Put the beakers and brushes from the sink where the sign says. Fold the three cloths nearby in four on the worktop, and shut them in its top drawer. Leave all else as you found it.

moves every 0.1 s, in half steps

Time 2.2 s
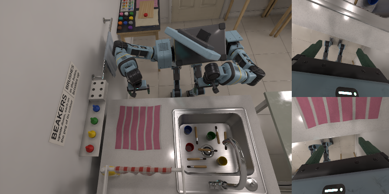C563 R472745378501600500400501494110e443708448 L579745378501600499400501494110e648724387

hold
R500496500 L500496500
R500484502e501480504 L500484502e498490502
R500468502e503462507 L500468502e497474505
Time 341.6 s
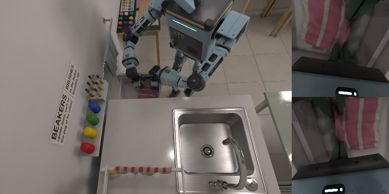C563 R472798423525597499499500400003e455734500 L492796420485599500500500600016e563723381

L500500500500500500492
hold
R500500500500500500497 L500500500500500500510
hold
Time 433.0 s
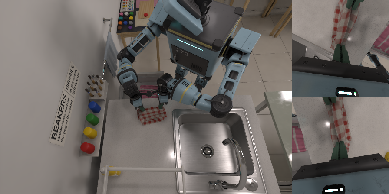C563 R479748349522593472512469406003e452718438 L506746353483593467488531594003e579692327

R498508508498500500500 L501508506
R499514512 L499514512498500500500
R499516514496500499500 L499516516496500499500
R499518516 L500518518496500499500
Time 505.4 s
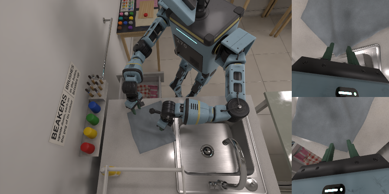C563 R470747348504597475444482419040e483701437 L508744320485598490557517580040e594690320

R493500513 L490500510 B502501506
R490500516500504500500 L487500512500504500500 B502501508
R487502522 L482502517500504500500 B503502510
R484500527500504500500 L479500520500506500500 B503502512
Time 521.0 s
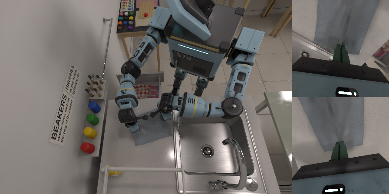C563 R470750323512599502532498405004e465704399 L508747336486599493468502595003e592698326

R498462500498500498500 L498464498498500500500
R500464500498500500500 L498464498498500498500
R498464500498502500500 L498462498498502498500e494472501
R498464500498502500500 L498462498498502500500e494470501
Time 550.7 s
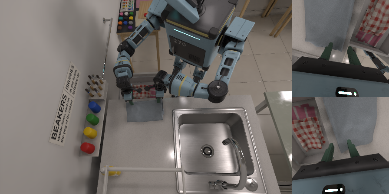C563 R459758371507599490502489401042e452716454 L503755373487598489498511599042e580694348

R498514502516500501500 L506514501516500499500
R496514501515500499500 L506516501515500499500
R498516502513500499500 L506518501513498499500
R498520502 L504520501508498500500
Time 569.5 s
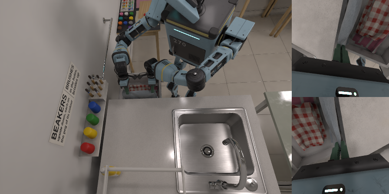C563 R448762389503591459500459409007e443726488 L494759389496591459501541591003e556691366

hold
hold
R497510514 L497510514499498496500
R496522530 L496522530500496492500
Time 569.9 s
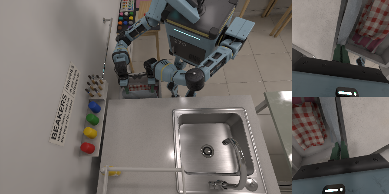C563 R448762390503591459500459409007e443726489 L494760390497591459501541591003e555692367

R492536545 L492536545501494488500e466520544
R491544553502500498500 L491542553501494488500
R493546552506500499500 L493544554505496495500
R495540544508500500500 L496540546508500502500
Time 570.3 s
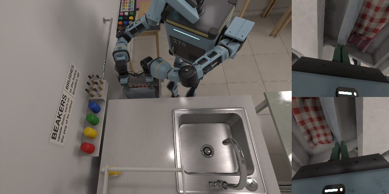C563 R446772402503592462499462408007e443727499 L491769402505592462500538592003e548697377

R497532534510500500500 L499532533508502502500
R499522524508500500500 L499524524508500502500
R499512514 L497512514
hold
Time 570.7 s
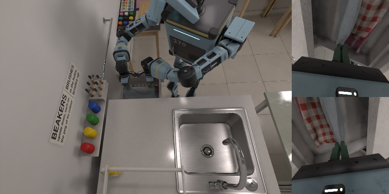C563 R446776407503594466499466406007e443727503 L491773406504594466500534594003e547701379

hold
hold
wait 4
R501504504 L501504504500502502500
R500508510502500500500 L502508511502502502500
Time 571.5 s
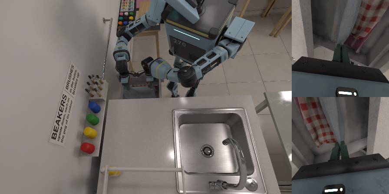C563 R446777407503594466499466406007e443727503 L491774407503594466501534594003e547702379

R501512516 L501512516503500503500
R502514521504500501500 L500514520503500503500
R501516523504500499500 L501516523503502503500
R501518523504500499500 L501518523503502505500
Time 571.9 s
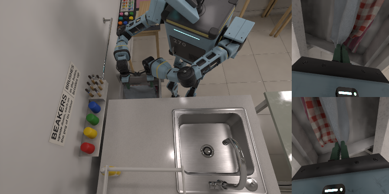C563 R446779411503595468499468405007e443727506 L491777411501595468501532595003e547704380

R502518521 L502518521503502505500
R502518521504500501500 L501516523503502503500
R501516523504500499500 L501516523503502503500
R501516523504500499500 L501516523503500503500
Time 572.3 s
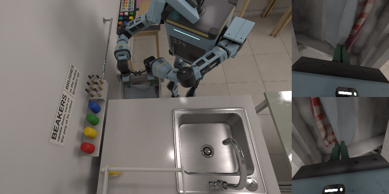C563 R446783416503596471499471404007e444727509 L492781416498596471501529596003e547707381

R502516521504500501500 L502516521505500503500
R502518521506500501500 L502518519505502505500
R502518519506500499500 L503518517505502505500e502506502
R501518516506500499500 L503518517505500503500
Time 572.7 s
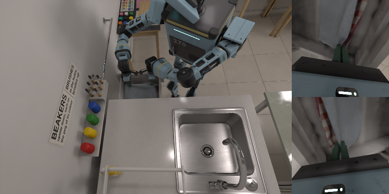C563 R447787420503597474499474403007e444727511 L492784420495596474501526596003e547709382

R501518515506500499500 L501516516508500502500
R501518516506500499500 L501518516508500502500
R501514513506500501500 L499514512505500503500
R500510508504500501500 L500510508503502503500
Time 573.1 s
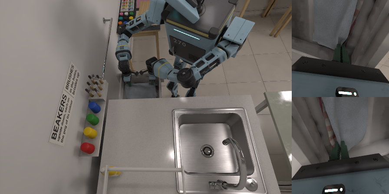C563 R447790423503598478500478402007e445727512 L492788423493597478500522598003e548711383

R501506504
hold
hold
hold
R500498500500500500515 L500500500500498500515
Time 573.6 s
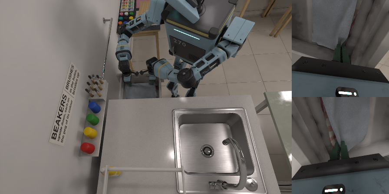C563 R447791424503598479500479402007e445727512 L492788423492598479501521598003e548712383

R500498500502500500506 L500500502502498500509
hold
R500498500502500498500 L502498500502500498505
R498498502504500499507 L502498500502500498500
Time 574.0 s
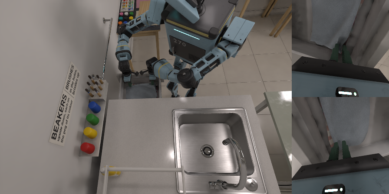C563 R447791424503598480500480402013e445727512 L492788424493598480500520598016e548712382

R498498502504500501510 L500498502504500499506
R500496502504500501500 L499496504
R502492502504500499500 L500494502504500501500
R501488504506500499500 L501488504506500501500
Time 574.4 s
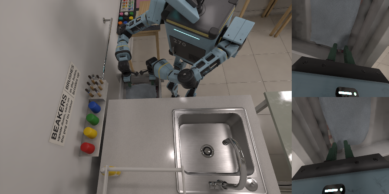C563 R447790424503599483500483401023e444727510 L492787424493598483501517599022e549712382

R501484506506500499503 L501484506508500500503
R500480508506500499500 L500480508508500500500
R500476508506500501500 L501476506
R503464505504500501500 L502464502502500502500
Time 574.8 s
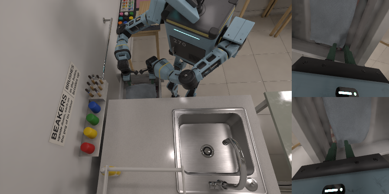C563 R447786426504599487499487401026e443725510 L492784426493599488500512599025e550711380

R506450501500500500503 L504450501499500504503
R506440499496500499500 L506440501497500503500e497462485
R506436499496500499500 L506436499495500505500e497458485
R506434499496500499500 L505432497495500505500e499460485
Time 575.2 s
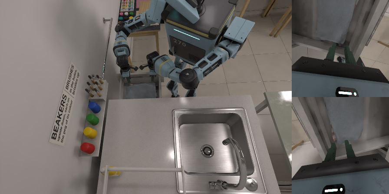C563 R448773426503599486499486401029e441721511 L493771426489598486500514599028e549704376

R508436500494500499500 L507436497495502505500e499462487
R506448499e491476504 L506448499
R504464499498500500505 L504462501497500503505
R502480498 L500478498
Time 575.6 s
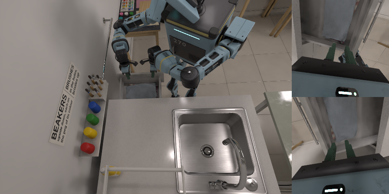C563 R449761426504598483499483401031e439717511 L495759426486598483500517599033e549697374

R500496500500500500500 L500496500500500500497
R500500500500500500497 L500500500
R500500500
hold
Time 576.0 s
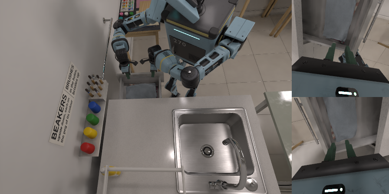C563 R449761426504598483499483401031e439717511 L495758426486598483500517599030e550696374

hold
hold
B496498497
B486492488
B474484477
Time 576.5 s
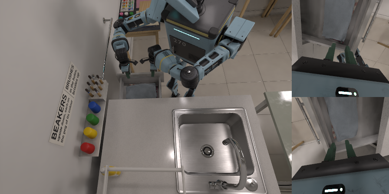C563 R449761429504599484498484401031e440717516 L494759428486598484502516599030e549696377

L500498510498500500500 B467480471
B470482474
B482490485
hold
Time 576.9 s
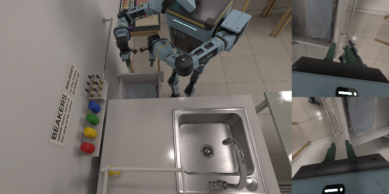C563 R449761454502598482491482402031e446717539 L494758450485597484509518598030e544696393

hold
hold
hold
hold
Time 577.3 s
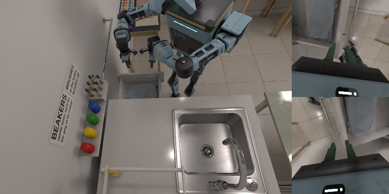C563 R448761451502598483491483402031e446717538 L494758447485598484508517598030e544696392

hold
hold
hold
hold
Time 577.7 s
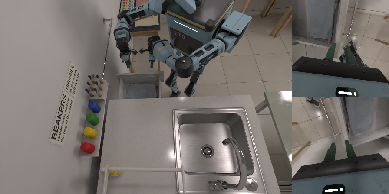C563 R449761451502598483491483402031e446717538 L494758447485598484509517598030e544696392

R502500502 L502498498500500500503
R507506504494500501500 L507492485498502500500
R514512509485498501500 L515484468498502502507
R523520517477496503500 L525474448496504501500
